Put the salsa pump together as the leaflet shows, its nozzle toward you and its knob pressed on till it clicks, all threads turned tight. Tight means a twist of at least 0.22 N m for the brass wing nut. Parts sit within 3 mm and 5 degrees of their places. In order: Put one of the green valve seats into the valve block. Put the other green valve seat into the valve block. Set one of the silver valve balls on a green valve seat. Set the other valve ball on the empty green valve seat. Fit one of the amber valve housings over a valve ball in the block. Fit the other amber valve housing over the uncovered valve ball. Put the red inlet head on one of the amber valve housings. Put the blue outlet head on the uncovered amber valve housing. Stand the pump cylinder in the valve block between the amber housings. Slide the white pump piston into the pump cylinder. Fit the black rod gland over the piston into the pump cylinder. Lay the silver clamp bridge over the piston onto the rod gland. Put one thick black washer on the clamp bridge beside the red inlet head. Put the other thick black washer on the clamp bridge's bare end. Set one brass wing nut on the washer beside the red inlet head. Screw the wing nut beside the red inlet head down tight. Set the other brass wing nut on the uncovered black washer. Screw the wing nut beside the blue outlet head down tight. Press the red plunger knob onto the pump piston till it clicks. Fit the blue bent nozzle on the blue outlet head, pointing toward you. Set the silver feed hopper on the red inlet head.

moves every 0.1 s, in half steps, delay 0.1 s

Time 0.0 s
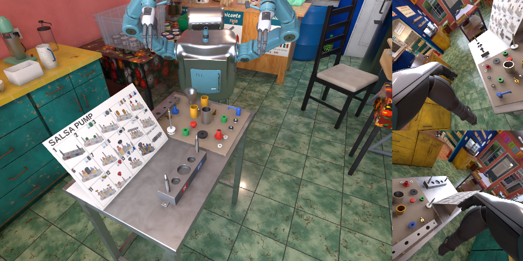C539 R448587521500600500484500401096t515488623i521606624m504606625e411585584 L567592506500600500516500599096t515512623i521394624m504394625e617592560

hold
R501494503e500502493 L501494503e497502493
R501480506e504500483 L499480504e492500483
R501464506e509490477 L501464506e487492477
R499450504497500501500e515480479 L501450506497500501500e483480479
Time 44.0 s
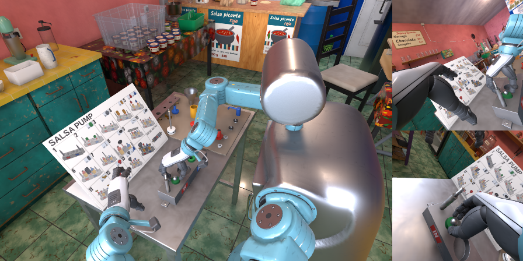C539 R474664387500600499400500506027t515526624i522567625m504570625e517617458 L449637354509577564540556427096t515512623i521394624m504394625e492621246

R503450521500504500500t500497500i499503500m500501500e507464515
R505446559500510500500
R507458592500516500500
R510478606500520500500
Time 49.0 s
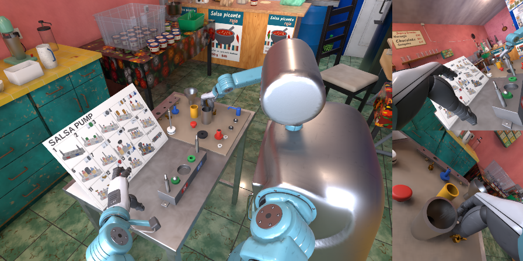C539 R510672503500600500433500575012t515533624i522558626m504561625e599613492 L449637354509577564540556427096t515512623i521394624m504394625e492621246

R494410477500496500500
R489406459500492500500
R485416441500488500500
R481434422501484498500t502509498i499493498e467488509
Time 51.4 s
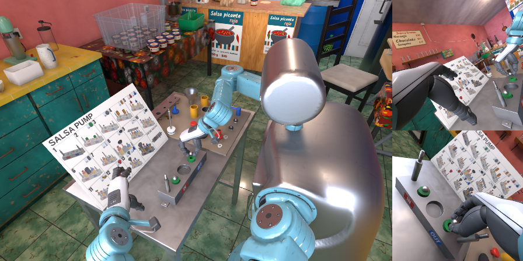C539 R489662413500600500403500523011t516533624i522558625m504560625e534615478 L449637354509577564540556427096t515512623i521394624m504394625e492621246

hold
R502500501
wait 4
R501502498
R499504497
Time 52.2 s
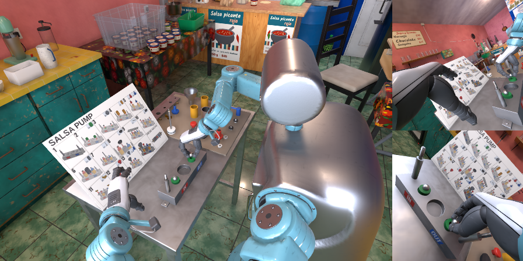C539 R489662413500600500403500523011t516533624i522558625m504560625e535615478 L449637354509577564540556427096t515512623i521394624m504394625e492621246

R499504497
R500506500
R502508501t503510497
R500508500
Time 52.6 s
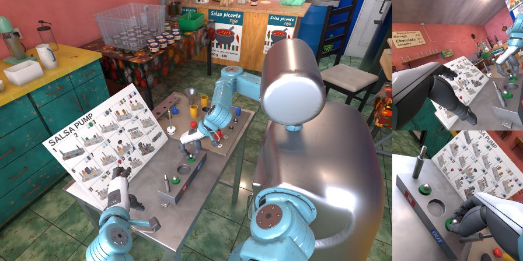C539 R489664413500600500403500523011t516533624i522558625m504560625e534616478 L449637354509577564540556427096t515512623i521394624m504394625e492621246

hold
Rt502508498i499494498
hold
hold
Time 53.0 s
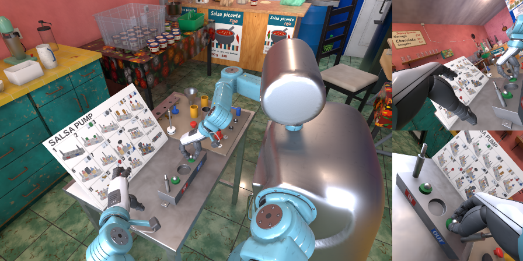C539 R489664413500600500403500523011t517533624i522558625m504560625e534616477 L449637354509577564540556427096t515512623i521394624m504394625e492621246

Rt500504499i500497499m500499499
Rt500501500i501500500m500501500
Rt500499500i500501500
Rt500499500i500502500m500502500
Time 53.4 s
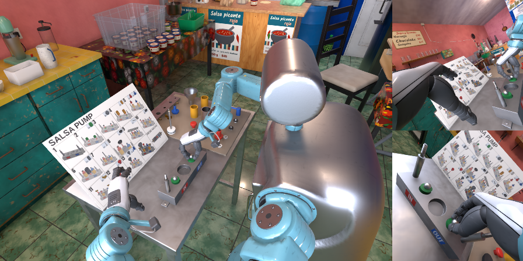C539 R489664413500600500403500523013t517531625i522558626m504560625e534616477 L449637354509577564540556427096t515512623i521394624m504394625e492621246

Rt500498500i500503500m500503500
Rt500498500i500503500m500503500
Rt500495500i500509500m500505500
Rt499497500i499508500
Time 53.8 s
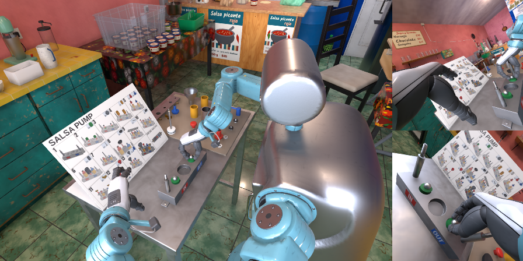C539 R489664413500600500403500523018t517529625i522561625m504563625e534616477 L449637354509577564540556427096t515512623i521394624m504394625e492621246

Ri499505500
hold
R500488500
R500468500
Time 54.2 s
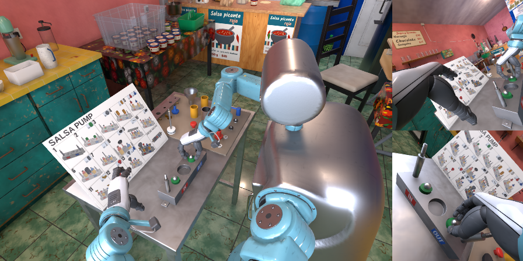C539 R489664413500600500403500523026t516527625i521568625m504567625e534616477 L449637354509577564540556427096t515512623i521394624m504394625e492621246

R501440506
R501414516
R502406536500498500500e535442524
R503416560500496500500
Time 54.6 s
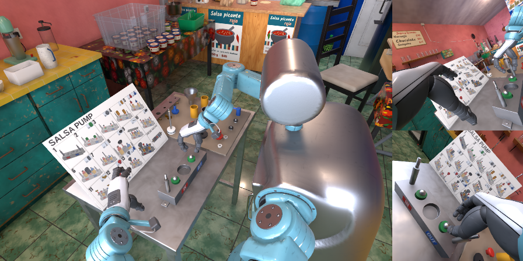C539 R489650415500600500403500523026t516527625i521568625m504567625e538607480 L449637354509577564540556427096t515512623i521394624m504394625e492621246

R503440584500496500500t499495500i500504500m500505501
R504468600500494500500t499489500i500510500m500511501
R504490607500494500500t499486500i500513500m500514500
R503506609500494500500
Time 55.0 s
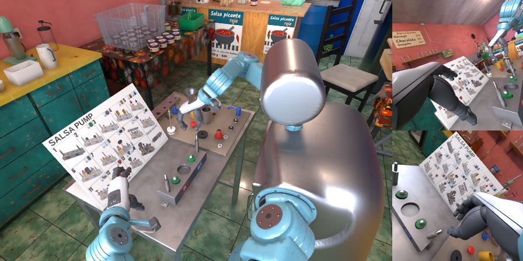C539 R490639433500600500402500519039t515520625i521574626m504574626e557606490 L449637354509577564540556427096t515512623i521394624m504394625e492621246

R503516609500494500500
R505518610500494500500
R505518610502494501500e581508509
R505518610502494501500e568502503
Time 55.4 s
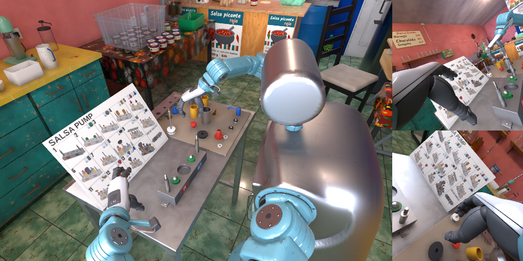C539 R491642457500600499401500515054t515512625i521581625m504582625e576609494 L449637354509577564540556427096t515512623i521394624m504394625e492621246

R505518610500494500500
R506522608501494498500
R504524607503494499500
R503528606502494501500
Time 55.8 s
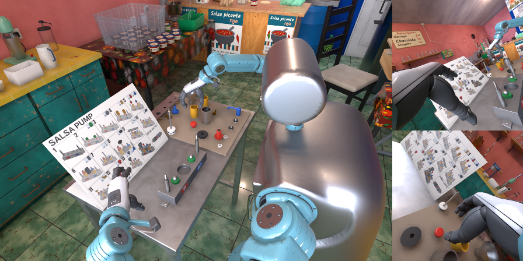C539 R492646480500600500401500510054t515512625i521581625m504582625e586611494 L449637354509577564540556427096t515512623i521394624m504394625e492620246

R503536594500494500500
R504544575
R502544550502498501500
R501534523502498501500
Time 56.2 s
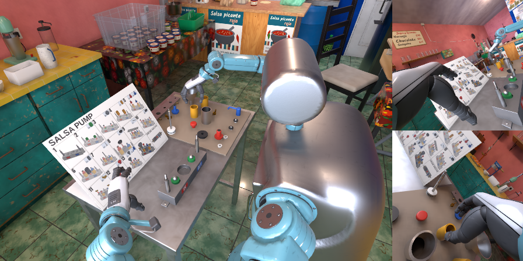C539 R492654498500600499400500507054t515512625i521581625m504582625e588613494 L449637354509577564540556427096t515512623i521394624m504394625e492620246

R501522506
hold
hold
hold
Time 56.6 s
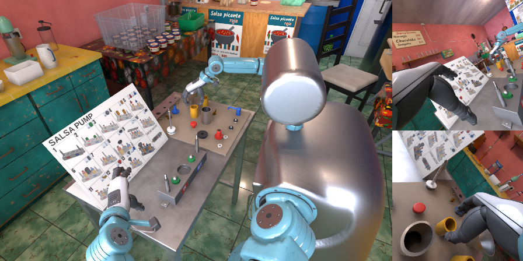C539 R492658500500600500400500506054t515512625i521581625m504582625e588613494 L449637354509577564540556427096t515512623i521394624m504394625e492620246

hold
hold
R498512499
R498524499
R500534500
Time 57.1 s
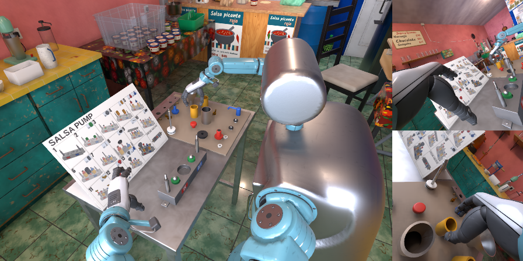C539 R492661500500600500400500506054t515512625i521581625m504582625e588614494 L449637354509577564540556427096t515512623i521394624m504394625e492620246

R500536500t501505500i500497500m500498500
R500530500t501510500i500492500m500492500
R500520500t500513500i500488500m500488500
R500510500t500511500i500488500m500488500
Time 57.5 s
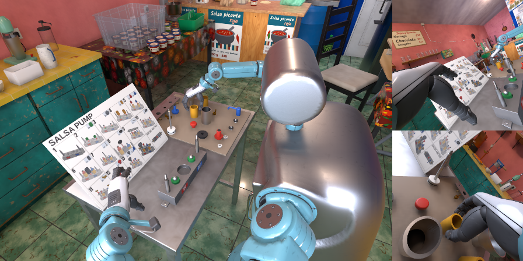C539 R492667500500600500400500506040t515520625i521574626m504575625e588615494 L449637354509577564540556427096t515512623i521394624m504394625e492620246

Rt500501500i500499500m500501500
Rt501508498i500497499m500501499
Rt501516496i500493498m500499499
Rt502518495i500489497m500496499
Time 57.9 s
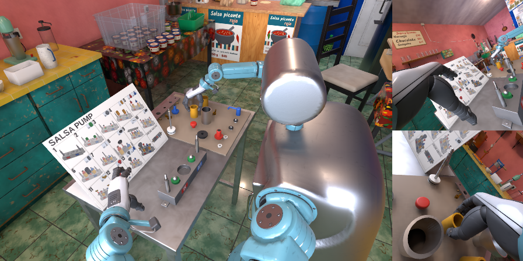C539 R492667500500600500400500506034t515524624i521572625m504574625e588615494 L449637354509577564540556427096t515512623i521394624m504394625e492620246

Rt501519495i499486497m500492499
Rm500492498
hold
R500496500t502518495
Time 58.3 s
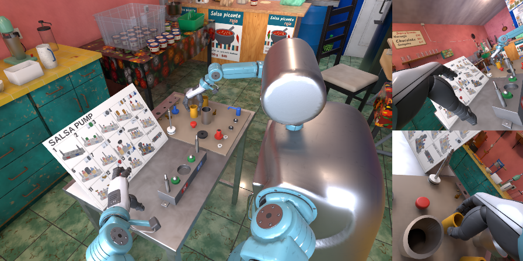C539 R492667500500600500400500506033t515524624i521571625m504573625e588615494 L449637354509577564540556427096t515512623i521394624m504394625e492620246

R499478497
R499456487
R494440459
R488434429
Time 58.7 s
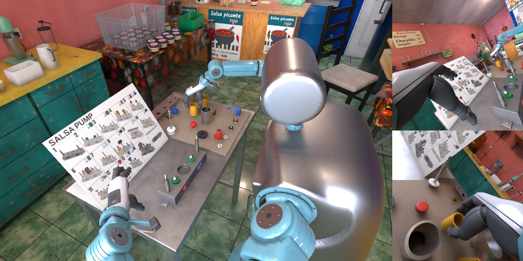C539 R492659496500600500400500506033t515524624i521571625m504572625e588614494 L449637354509577564540556427096t515512623i521394624m504394625e492620246

R485446405e482484502
R483464394
R483478389
R482486388
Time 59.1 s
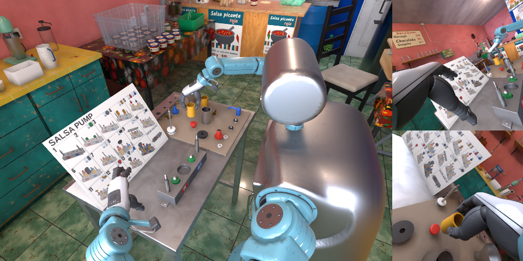C539 R489651477500600500400500506033t515524624i521571625m504572625e584612494 L449637354509577564540556427096t515512623i521394624m504394625e492620246

R482486388
R483486387
R483488387e419492488
R482490388e413484482
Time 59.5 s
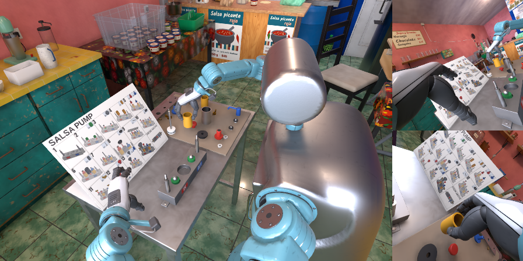C539 R485648450500600500400500506033t515524624i521571625m504572625e567611493 L449637354509577563540556427096t515512623i521394624m504394625e492621246

R482488388
R483488387
R483490387
R482488388
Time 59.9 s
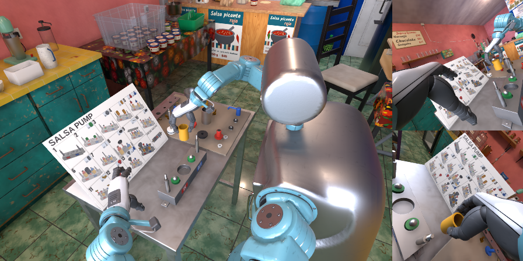C539 R481646426500600500400500506033t515524624i521571625m504572625e546609485 L449637354509577563540556427096t515512623i521394624m504394625e492620246

R482488388
R483490387e405478426
R483494387
R483502389
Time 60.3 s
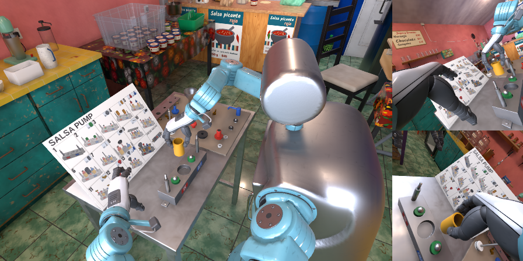C539 R478644402500600500400500506033t515524624i521571625m504572625e526605470 L449638354509577563540556427096t515512623i521394624m504394625e492621246

R485516405
R489528424
R495532458
R499528484
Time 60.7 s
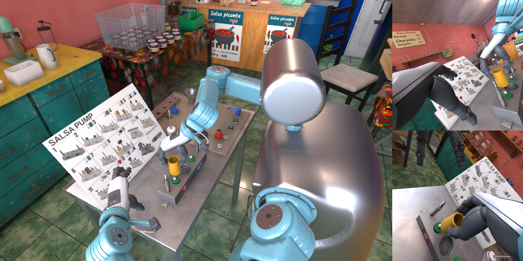C539 R475649386500600500400500506033t515524624i521571625m504572625e516607456 L449637354509577564540556427096t515512623i521394624m504394625e492621246

R500518500
Rt501518495
R500500500
hold
hold
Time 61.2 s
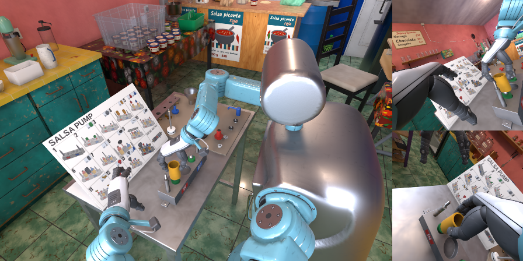C539 R475651386500600500400500506033t515524624i521571625m504572625e516608456 L449637354509577564540556427096t515512623i521394624m504394625e492621246

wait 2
R498502499499500502500
R498504499
R498504499
R500506500
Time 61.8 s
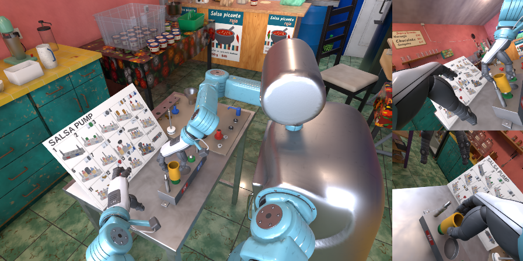C539 R475651386499600499400499506033t515524624i521571625m504572625e516609456 L449637354509577564540556427096t515512623i521394624m504394625e492621246

R500508500
R500510500e500498500
R499510502
R499510502
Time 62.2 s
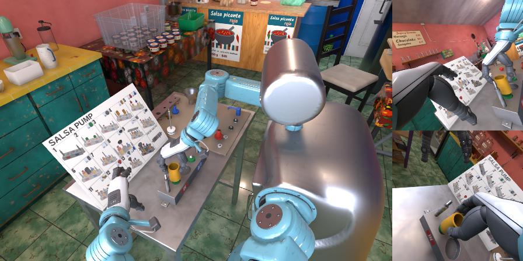C539 R475653386499600500400499506033t515524624i521571625m504572625e516609457 L449637354509577564540556427096t515512623i521394624m504394625e492621246

R500510500
R501510498
R501510498
R500510500
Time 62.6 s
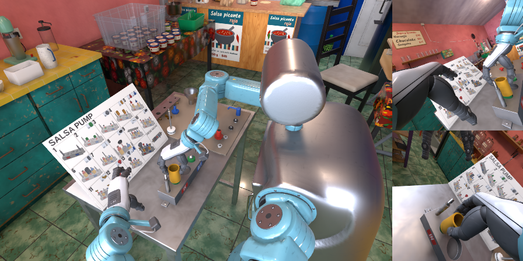C539 R475656386499600499400499506033t515524624i521571625m504572625e516611457 L449637354509577564540556427096t515512623i521394624m504394625e492621246

R500510500
R500510500
R500510500
R501508498
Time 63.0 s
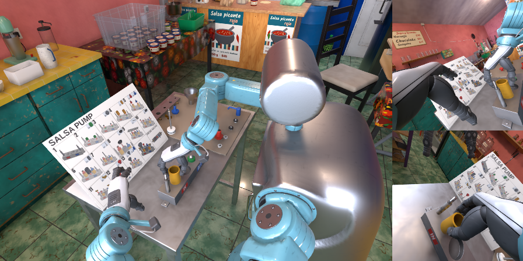C539 R475658386499600499400499506033t515524624i521571625m504572625e516612457 L449637354509577564540556427096t515512623i521394624m504394625e492621246

hold
hold
hold
Rt500509498i500493498m500496499
Rt501500500i500499500m500499500
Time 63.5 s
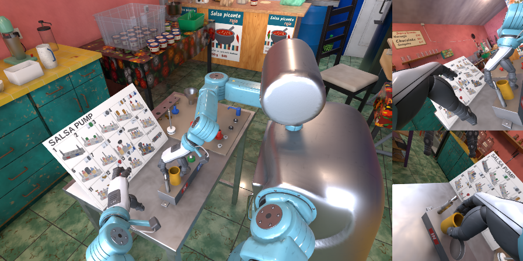C539 R475658386499600499400499506033t515524624i521571625m504572625e516612456 L449637354509577564540556427096t515512623i521394624m504394625e492621246

Rt500499500i500501500m500501500
Rt500499500i500502500m500502500
Rt500499500i500503500m500503500
Rt500498500i500503500m500503500
Rt500494500i500505500m500505500
Rm500503500
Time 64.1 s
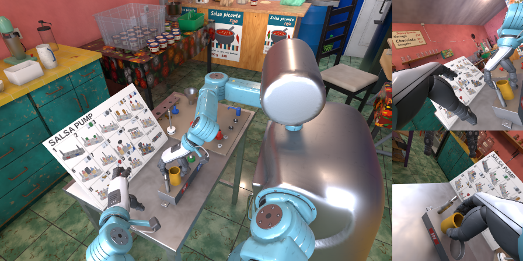C539 R475658386499600499400499506040t515520624i521575625m504576625e516612456 L449637354509577564540556427096t515512623i521394624m504394625e492621246

hold
hold
R499488502
R500468500
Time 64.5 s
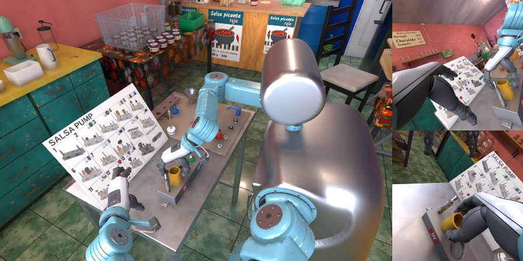C539 R475658386499600499400499506048t515516624i521578625m504578625e516612457 L449637354509577564540556427096t515512623i521394624m504394625e492621246

R504444512
R507424532500496500500
R514426561500492500500t500497500i500503500m500503500e542460555
R521450587500488500500e565474578
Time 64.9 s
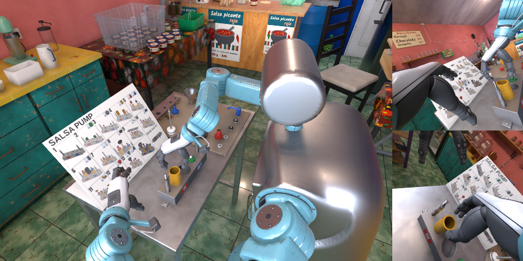C539 R476645390499600499400499504048t515515624i521578625m504578625e520605463 L449637354509577564540556427096t515512623i521394624m504394625e492621246

R525474602501488498500
R526490607501486498500
R526500607500486500500
R525504609500486500500
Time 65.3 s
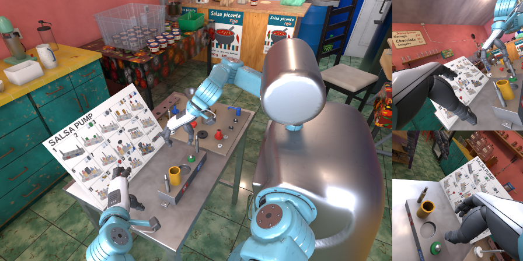C539 R481640412499600500400499494053t515513624i521581625m504581625e539606481 L449638354509577564540556427096t515512623i521394624m504394625e492621246

R525504609501486498500
R525504609501486498500
R527504610500486500500e610506534
R527504610500486500500
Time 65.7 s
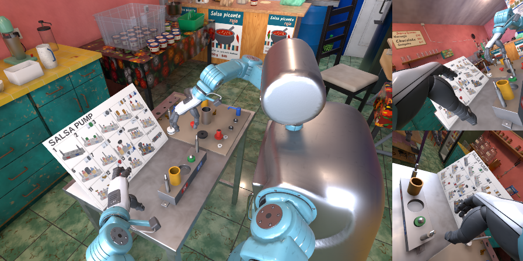C539 R486641435499600499401499484053t515513624i521581625m504581625e563609492 L449637354509577564540556427096t515512623i521394624m504394625e492621246

R526504607501486498500
R526506607501486498500
R525506609502486501500
R527504610502486501500
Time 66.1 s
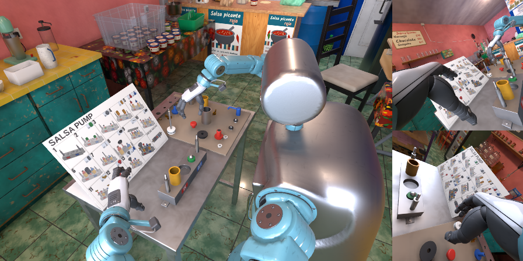C539 R492642458500600499403500474053t515513624i521581625m504581625e581611494 L449637354509577564540556427096t515512623i521394624m504394625e492621246

R525504609501486498500
R525504609501486498500
R526504607503486499500
R528504608503486499500
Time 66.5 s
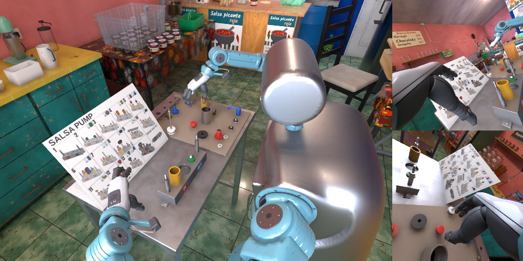C539 R497643481500600499406499465053t515513624i521581625m504581625e589611494 L449637354509577564540556427096t515512623i521394624m504394625e492621246

R525506609501484498500
R525510609500484500500
R524518606502486501500e479500503
R525528605503488499500e473502501
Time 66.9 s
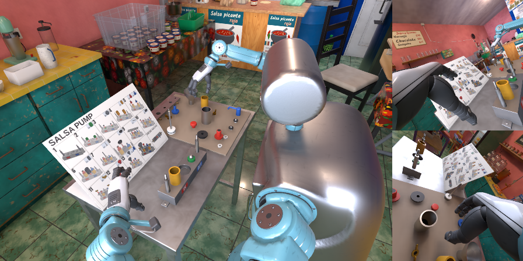C539 R503644504500600499411499454053t515513624i521581625m504581625e587612494 L449637354509577564540556427096t515512623i521394624m504394625e492621246

R522542588503488499500e467504502
R515558563501492498500
R508554537503496499500
R503542517503498499500
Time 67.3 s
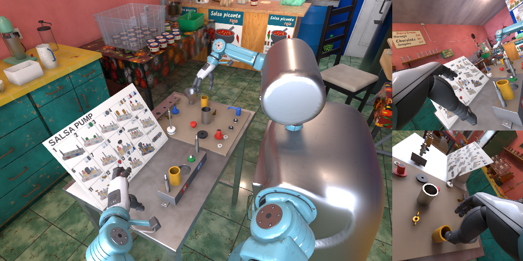C539 R507654521500600499414499448054t515513624i521581625m504581625e581614494 L449637354509577564540556427096t515512623i521394624m504394625e492621246

R501524506
R500510500
hold
hold
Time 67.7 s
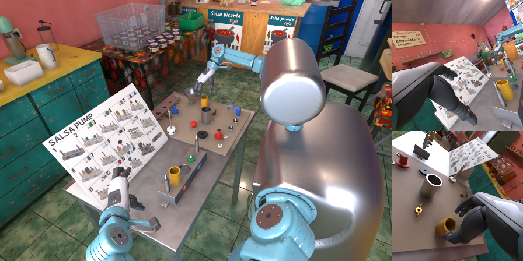C539 R507658522500600500415500448054t515513624i521581625m504581625e581615494 L449637354509577564540556427096t515512623i521394624m504394625e492621246

hold
hold
R500510500
R500524500
R500534500
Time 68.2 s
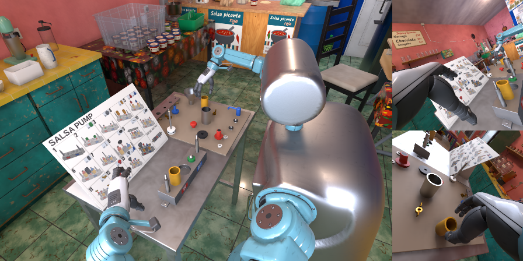C539 R507661522500600500415500448054t515513624i521581625m504581625e581615494 L449637354509577564540556427096t515512623i521394624m504394625e492621246

R500538500t500504500i500497500m500498500
R500530500t500509500i500492500m500492500
R500520500t500513500i500488500m500488500
Rt500511500i500488500m500488500
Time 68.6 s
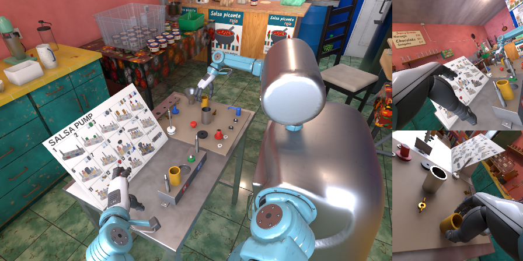C539 R507667522500600500415500448039t515520624i521574625m504574625e581617494 L449637354509577564540556427096t515512623i521394624m504394625e492621246

Rt500502500i500498500m501500500
Rt501509498i500496499m501501499
R500502500t502517495i499492497m501499498
Rt502518495i499489497m500495498
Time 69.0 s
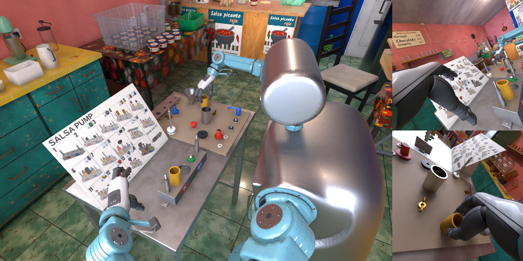C539 R507667522500600500415500448035t515523624i521572625m504573625e581617494 L449637354509577564540556427096t515512623i521394624m504394625e492621246

Rt501512497i499490498m500494499
hold
hold
R500478500
R499454497
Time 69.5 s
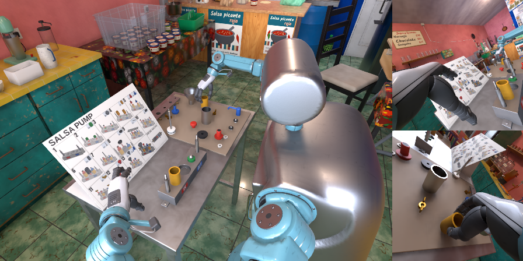C539 R507667522500600500415500448034t515523624i521572625m504572625e581617494 L449637354509577564540556427096t515512623i521394624m504394625e492621246

R499424487500502500500
R496406473500506500500
R491404453500510500500
R487416433500514500500
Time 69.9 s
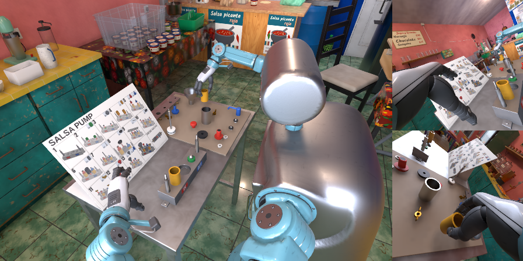C539 R506650518500600500413500450034t515523624i521572625m504572625e584612494 L449637354509577564540556427096t515512623i521394624m504394625e492621246

R487434416500518500500t500515497i500489498
R485450405498520499500t501517496i500488497m500494498
R483466397497520501500t501519496i500487497
R481476393499522502500i499487497
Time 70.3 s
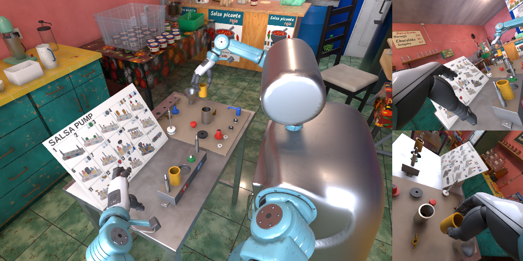C539 R504638502500600501408501460034t515523624i522571625m504572625e589610494 L449637354509577564540556427096t515512623i521394624m504394625e492621246

R481482390499522502500e507488500
R481482390497522501500
R482482391497522501500
R482482391498524499500
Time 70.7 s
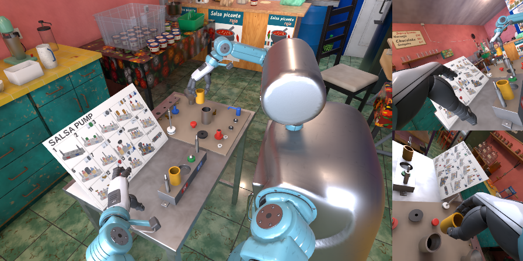C539 R499633477500600501403500477033t515523624i521571625m504572625e589608494 L449637354509577564540556427096t515512623i521394624m504394625e492621246

R482482391498524499500
R481482393497522501500
R481482393497522501500
R482482391497522501500e404470485
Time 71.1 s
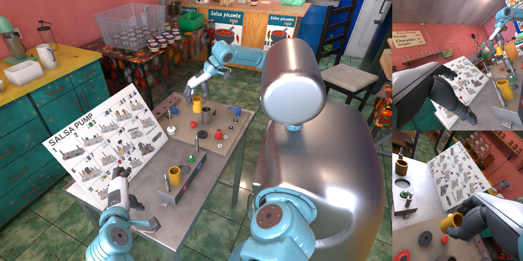C539 R496630454500600500400500494033t515523624i521571625m504572625e574606493 L449637354509577563540556427096t515512623i521394624m504394625e492621246

R481484390500522500500e394466478
R481490393500522500500e387462464
R481506393497522501500e388470455
R482526398497522501500e392478446
